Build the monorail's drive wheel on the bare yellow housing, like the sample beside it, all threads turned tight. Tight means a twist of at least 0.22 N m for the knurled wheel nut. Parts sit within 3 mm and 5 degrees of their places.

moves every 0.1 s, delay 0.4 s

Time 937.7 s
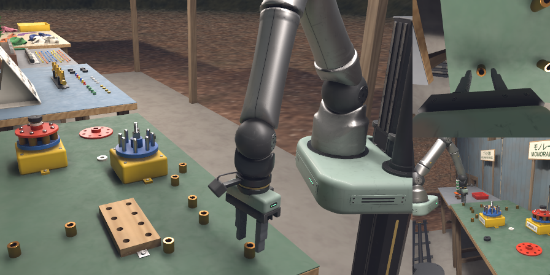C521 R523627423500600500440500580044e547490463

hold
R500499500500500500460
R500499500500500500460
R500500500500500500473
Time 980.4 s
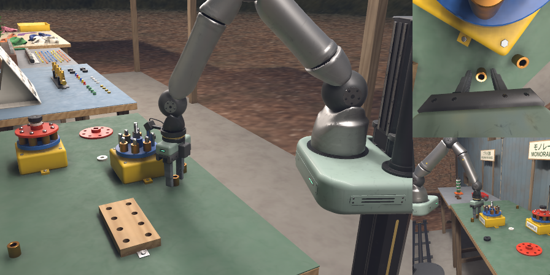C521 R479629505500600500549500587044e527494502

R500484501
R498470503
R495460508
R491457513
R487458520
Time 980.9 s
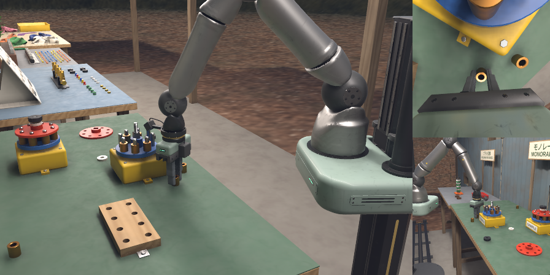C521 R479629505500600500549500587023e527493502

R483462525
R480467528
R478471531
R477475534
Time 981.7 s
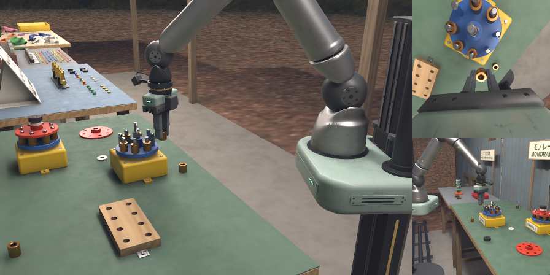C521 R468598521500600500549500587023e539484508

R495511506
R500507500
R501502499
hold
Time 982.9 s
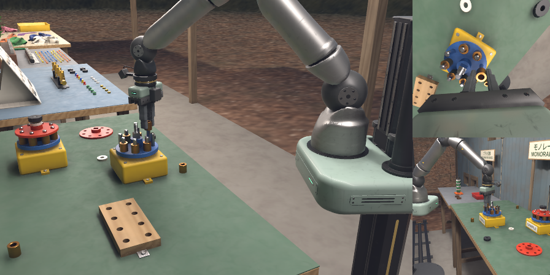C521 R457600537500600500549500587023e529492515

hold
R500502500501500500500
hold
hold
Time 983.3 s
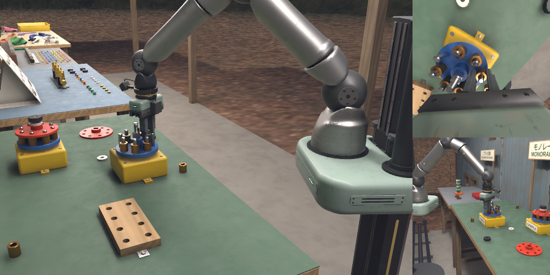C521 R457608537500600500549500587023e526495516

R500500500
hold
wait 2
R500500500500500500510
R500500500500500500508
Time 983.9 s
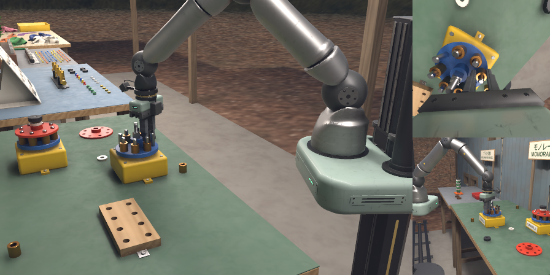C521 R457608537500600500549500587023e526495516

hold
hold
R500499500
R500488500
R501473500500501500513
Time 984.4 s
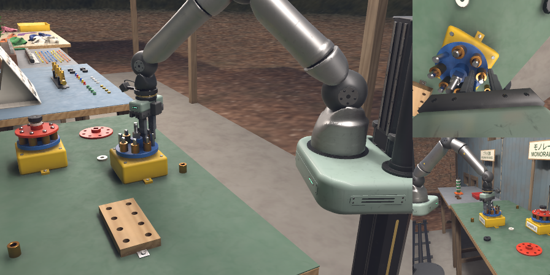C521 R457608537500600500549500587031e526495516

R514469495500506500500
R530474488500513500500
R542488482500518500500
R545504481500519500500
R540523484499518499500
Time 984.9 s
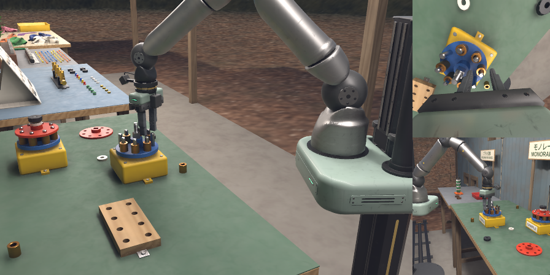C521 R459599536500600500552500585044e531490514

R532537487499518500500
R520546492500518500500
R511547495500517500500
R504537498500512499500
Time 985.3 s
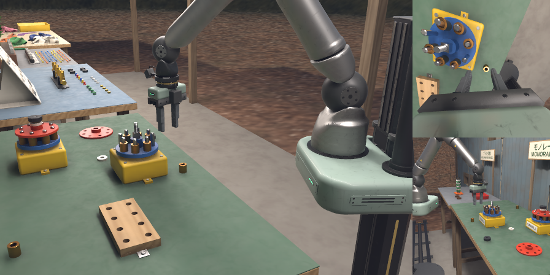C521 R477600529500600500573500568044e542482509

R502522500
R500509500
R500503500
hold
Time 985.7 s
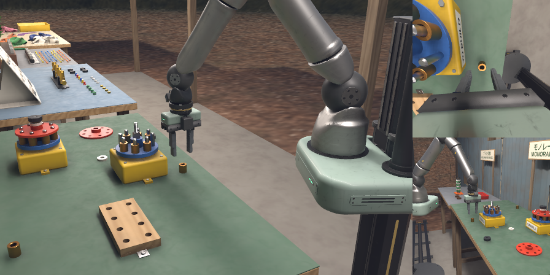C521 R483619526500600500587500549044e533488507

hold
R500512500
R500523500
R500520500
R500508500
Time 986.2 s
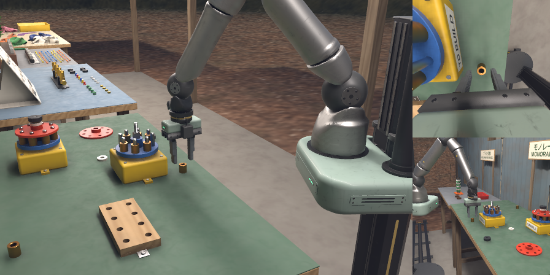C521 R483622526500600500588500548044e532489508

hold
hold
R500500500500500501460
R500500500500500501460
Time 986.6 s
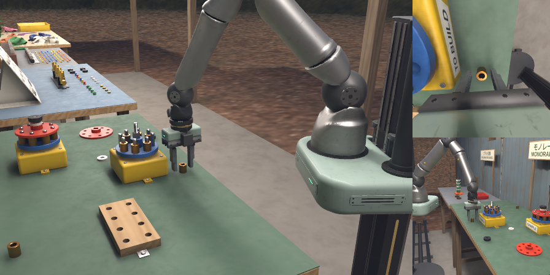C521 R483629526501600500588499548044e527493509

R500500500500500500460
R500500500500500500490
R500497500500500500490
R499483500500501500490
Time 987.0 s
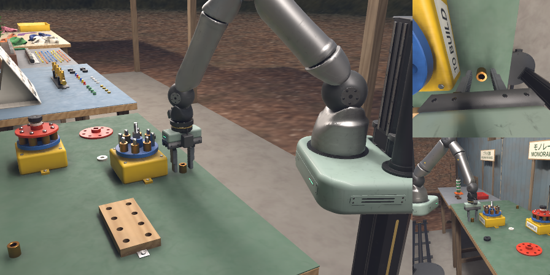C521 R483629526500600500588500548026e527493509

R497466500500502500500
R494455500500504500500
R489451500500504499500
R482452501500504499500
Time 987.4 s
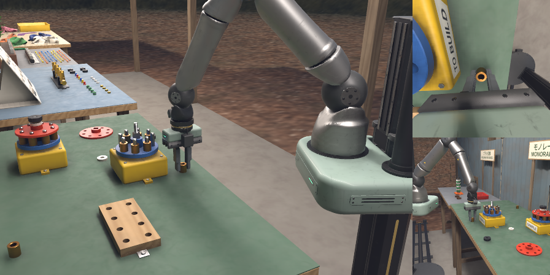C521 R483626526500600500588500548023e529491508

R475454501500505500500
R468459500500505500500
R463464501500504500500
R458471501500504500500
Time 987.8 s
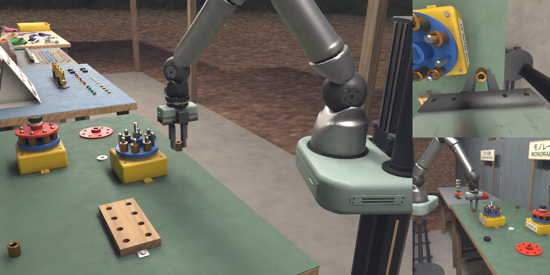C521 R478605526500600500591500542023e539483505

R454478501500505500500
R450487501500505500500
R450497501500505501500
R457513501500504501500
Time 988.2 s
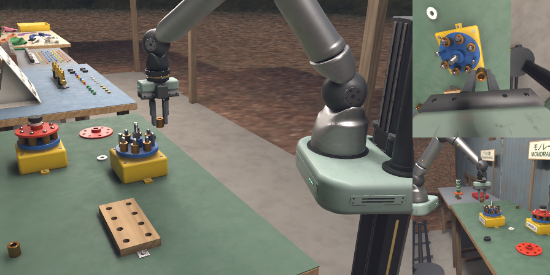C521 R462589527500600500593500536023e537485504

R467525501500504501500
R481524501
R494516500
R500507499
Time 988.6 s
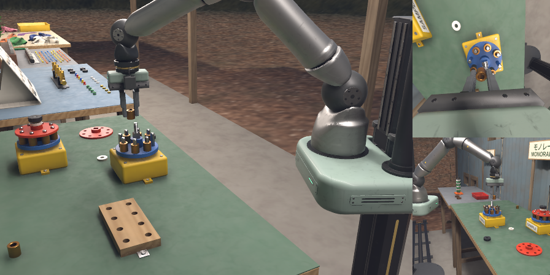C521 R442588527501600500596499529023e523497504

hold
R500500500
hold
hold
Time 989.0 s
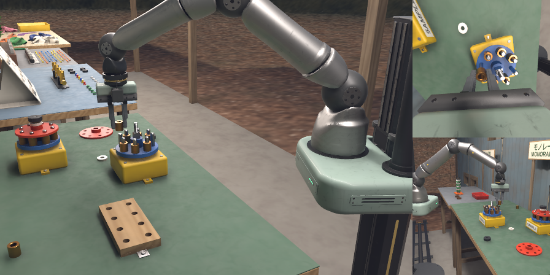C521 R437596527500600500596500527023e518503505

hold
R500505500
R500511500
R500517500
R500521500
R500523500
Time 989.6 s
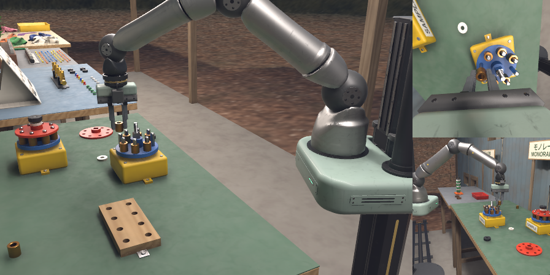C521 R437596527500600500596500527023e518503505

R500522500
R500513501
hold
hold
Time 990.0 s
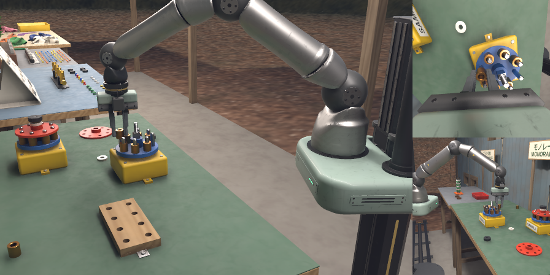C521 R437604527500600500596500527023e515507505

hold
hold
hold
hold
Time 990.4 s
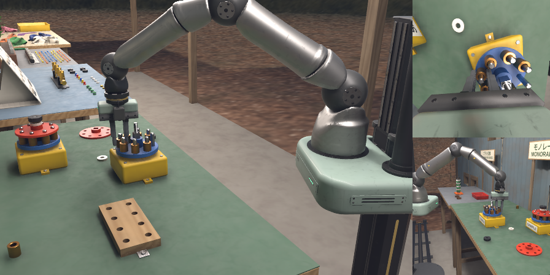C521 R437608527500600500596500527023e514508505

hold
hold
hold
hold
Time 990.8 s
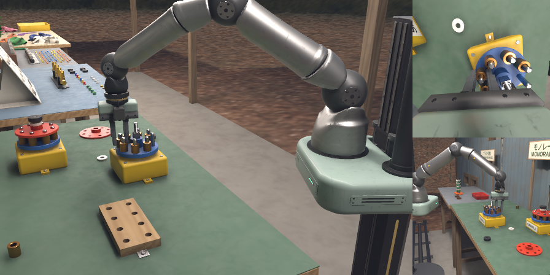C521 R437608527500600500596500527023e514508505

R500500500
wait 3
R500500501500500500510
R500500501500500500508
R500499500
R500488500
R500473499500500500513
R496470488501494502500
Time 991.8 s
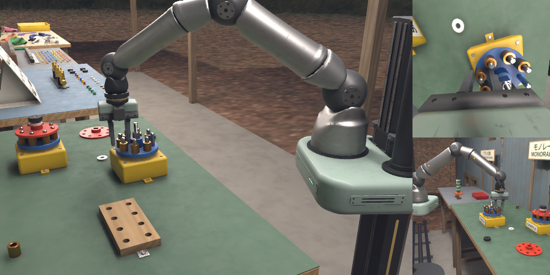C521 R437608528500600500596500527033e514508505

R489477474502487504500
R486487464503483504500
R485493462503482505500
R484497459502482506500
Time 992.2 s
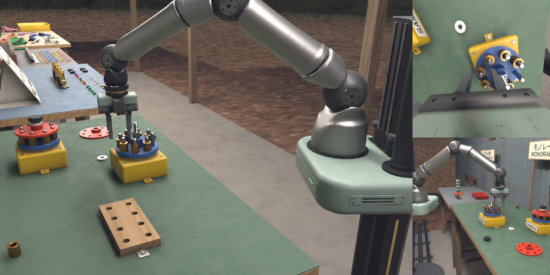C521 R436599526498600501595501530044e517504504

R484499458502482506500
R484501459503482505500
R483502459503482505500
R483502459502482506500
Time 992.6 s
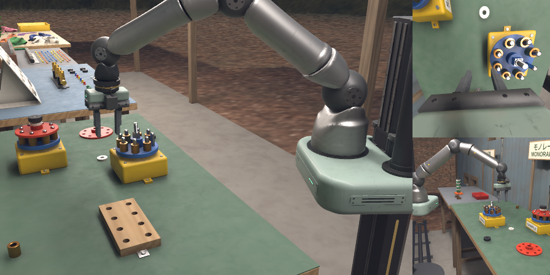C521 R431596511491600503585506552044e518503499

R484502459502482506500
R485504458503482505500
R484505458503482506500
R484505458502482506500
